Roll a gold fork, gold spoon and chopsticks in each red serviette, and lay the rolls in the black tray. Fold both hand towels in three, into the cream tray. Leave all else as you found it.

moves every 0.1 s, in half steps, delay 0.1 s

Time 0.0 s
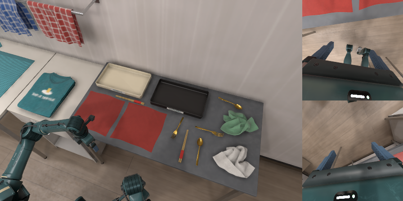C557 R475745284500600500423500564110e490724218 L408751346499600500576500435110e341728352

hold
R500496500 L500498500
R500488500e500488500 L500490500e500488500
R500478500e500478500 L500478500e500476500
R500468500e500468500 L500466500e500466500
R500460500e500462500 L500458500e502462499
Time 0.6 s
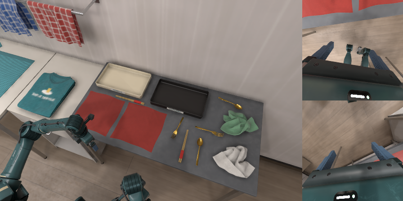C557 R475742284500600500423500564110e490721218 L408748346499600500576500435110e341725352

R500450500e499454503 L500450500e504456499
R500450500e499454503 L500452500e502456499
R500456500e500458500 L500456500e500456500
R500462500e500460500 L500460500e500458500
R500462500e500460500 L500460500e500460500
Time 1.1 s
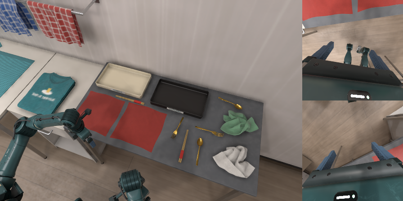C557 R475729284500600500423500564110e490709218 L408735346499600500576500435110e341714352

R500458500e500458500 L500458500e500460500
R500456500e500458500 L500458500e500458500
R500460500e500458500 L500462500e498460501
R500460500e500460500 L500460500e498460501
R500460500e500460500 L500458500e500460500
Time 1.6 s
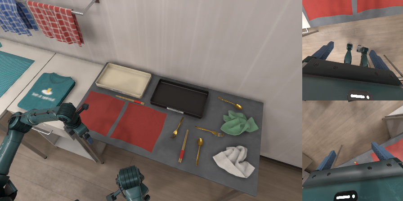C557 R475718284500600500423500564110e490698218 L408724346499600500576500435110e341702352

R500458500e500458500 L500458500e500458500
R500460500e500458500 L500460500e500458500
R500462500e500460500 L500462500e498460501
R500462500e500460500 L500460500e500460500
R500460500e500460500 L500460500e500460500
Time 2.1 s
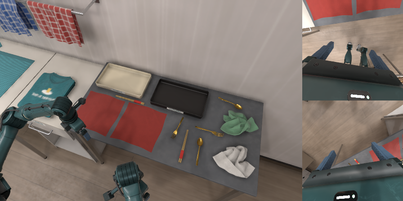C557 R475707284500600500423500564110e490687218 L408713346499600500576500435110e341691352

R500460500e500460500 L500462500e500462500
R500460500e500462500 L500462500e500462500
R500464500e500464500 L500464500e498462501
R500474500e501468497 L500474500e496468501
R500486500e501478497 L500486500e496480501
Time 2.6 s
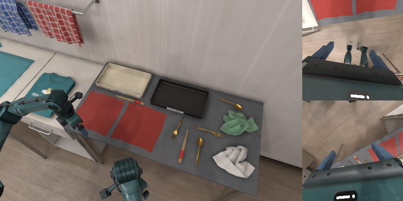C557 R475697284500600500423500564110e490676218 L408703346500600500576500435110e341680352

hold
hold
L500498500
hold
hold
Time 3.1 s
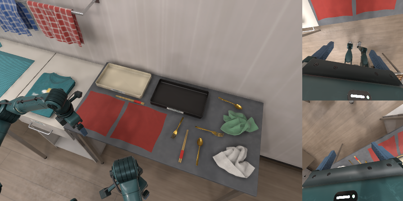C557 R475696284500600500423500564110e490674218 L408702346499600500576500436110e340678352

B501499501
B507497505
B517494510
B527490516
B536486522
B544483528
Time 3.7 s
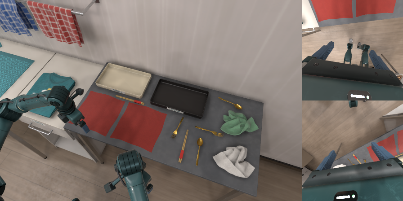C557 R479695290500600500421500562110e497674225 L411701350500600500578500438110e343678355

B551480532
B556479535
B560478537
B562477538
B562477539
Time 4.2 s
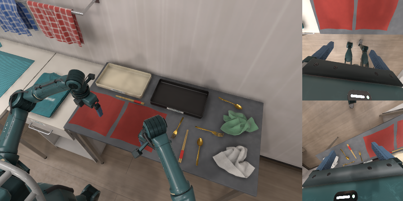C557 R499696323500600500413500550110e528674265 L423702373500600500586500449110e356678370

B562477539
B559478536
B554479533
B548482530
B541485526
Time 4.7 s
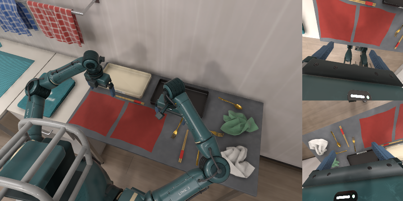C557 R513696356499600500408500539110e547674297 L431702396499600500592500460110e365678382

B534487521
B525490516
B515494510
hold
hold
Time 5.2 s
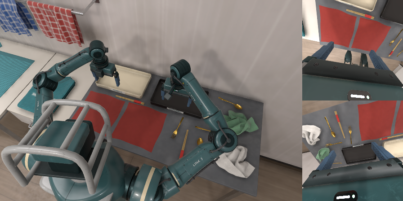C557 R519696376499600500405499532110e557674319 L435702410499600500594500467110e369678391

hold
hold
hold
hold
hold
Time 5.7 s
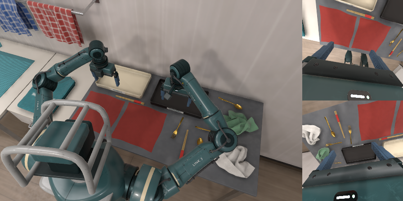C557 R519696375499600500405500532110e557674319 L434702409500600500594500467110e369678391

R501508497500514500497e505494490 L503506501500508500497
R504516494500530500494e508486482 L506514504500514500493e497496499
R505518491500534500500e510484477 L509518505500518500500e497494499
R505518490500534500497e508484477 L507516506502518499497e497494499
R505520490500536500500e508484476 L509520505502518499500e500496500
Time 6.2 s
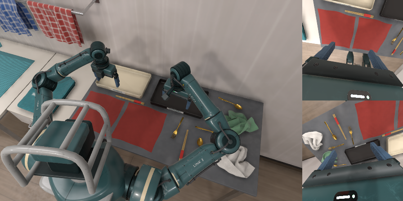C557 R519698374500600500412500548104e558671316 L435704410500600500591500459103e369677391

R505520490500536500497e508486477 L509520507502518499497e499498498
R505522490500536500500e509494479 L509520507502518499500e502498499
R505524490500536500497 L509520507500518500496e500500500
R506526487500536500500 L511522506500518500500e502494499
R506526487500536500500 L512526508502518499497e499490498
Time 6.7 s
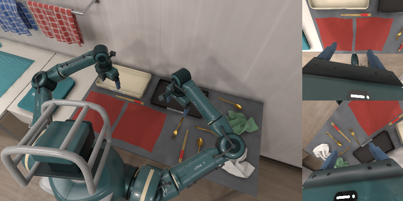C557 R521704371500600500433500575095e561669310 L438709412500600501583500444093e369677391

R506528487500536500500 L510524509502518499500e502496499
R506528487500536500495 L510524509502518499497
R506528487500536500500 L512526508502518499500
R506528487500536500497 L512528508503518501496
R508530486500538500500 L510528509503518501500
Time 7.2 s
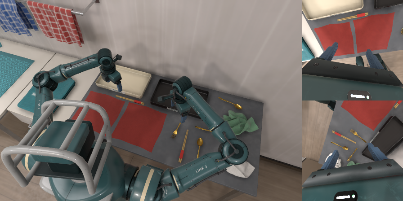C557 R522712368500600500463500593090e563672306 L441716414501600502571501430087e370677391

R508532486500536500497 L512528508502518499497
R506532487500536500500 L512528508502518499500
R507530484500538500497 L513528510502518499497
R507530484500536500500 L513528510500520500500
R507532484500536500497 L513528510501520502496
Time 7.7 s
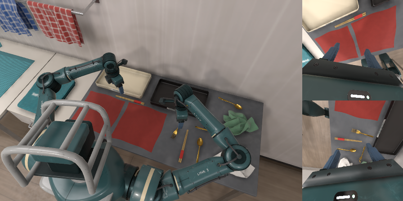C557 R524720364500600500498500600081e566676302 L444724416501600504558502419077e372681392

R507532484500536500500 L513530510503518501500
R508532486500536500497e507506480 L514530508502518499497
R507534484500536500500 L512530508502518499500
R507532484500536500497 L513530510502518499497
R505532485500536500500 L513528510503518501500
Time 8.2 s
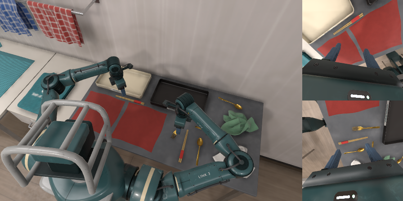C557 R526730359500600500536500593072e568679296 L448733419501600505541504409067e376686393

R508532486500536500497 L514528509503518501496
R507532484500536500500 L514530509502518499500
R507532484500536500497 L512530508502518499497
R507530484500536500500 L510530509503518501500
R506530487500534500497 L512528508503516501497
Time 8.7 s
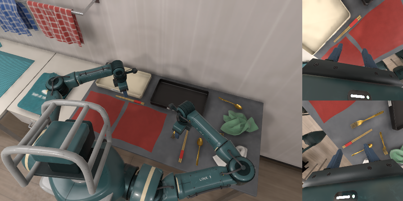C557 R528739355500600500566500575066e569683292 L451741422502600506524505403060e380689393

R508530486500534500500 L513526510502516499500e513504501
R507530484500534500497 L513526510502518499496
R505530485502534499500 L512526508503518501500
R506528487502532499500 L511526506503516501497
R506528487500532500500 L512526508503516501500
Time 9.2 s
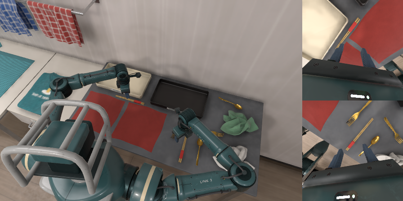C557 R530747352500600500585500553060e570685288 L454748424502600507510507401053e383691393

R506528487500532500495 L510526509503516501497
R506528487500532500500 L509524507503516501500
R506524489500532500497e499500492 L509522507500516500496
R505524490500530500500 L509522507500514500500
R505522490500530500497 L509522507503514501497
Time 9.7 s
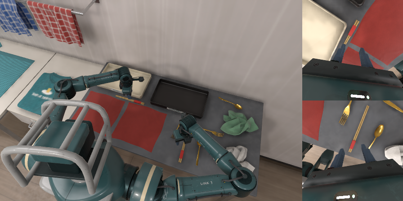C557 R532755348500600500598500522052e570687285 L457756426503600508493508401043e387695393

R506522489500530500500 L509520507503516501500
R505520490500528500497 L509518507503516501497
R503520490500528500500 L509518505503514501500
R503518492500528500497 L509516505500512500496
R503518492500526500500 L507516506500512500500
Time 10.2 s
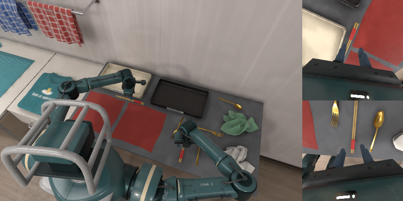C557 R533760346500600500600500497046e570689283 L459760428503600510480510403037e389697393

R503516492500526500497 L506514504503514501497
R503514492500526500500 L505514502503514501500
R502512495500522500500 L503510503500512500500
R501506497500514500500 L503506503500506500500
hold
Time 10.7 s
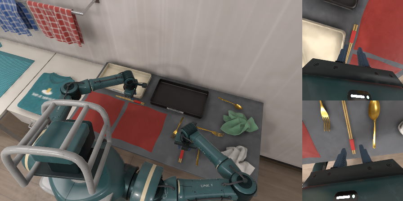C557 R534764344500600500596500473040e570691281 L461764429503599510468510406030e391699392

R500500500 L500500500
hold
hold
hold
R497518499500500500497 L501518504
R497538497500502500496 L503538507500500500497
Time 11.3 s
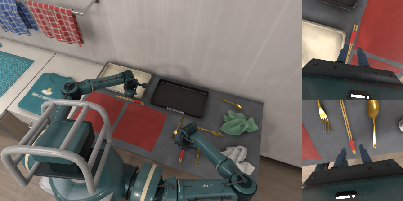C557 R534764344500600500596500471040e570691281 L461764429503599510468510406030e392699392

R497548497 L503548507
R497544499 L502546506
R497538499 L501538502e509512496
R499532498 L500530500
R500526500 L500522500
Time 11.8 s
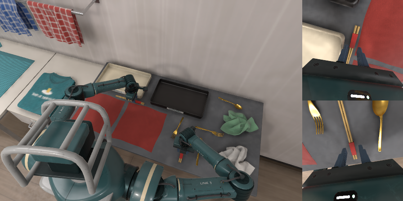C557 R533776343500600500595500470036e570694284 L462776430503599510468510406027e395704391

R500522500 L500522500
R500518500 L500518500
R500514500 L500514500
R500508500
L501504502
